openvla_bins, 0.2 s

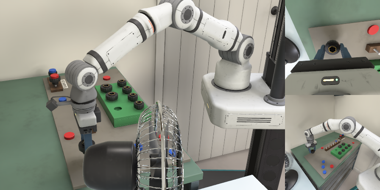R -167 148 995, -1 90 44, -34 -41 85, 49. Camera 658, 1 -89 -45

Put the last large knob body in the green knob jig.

137 107 155 129 127 128 86
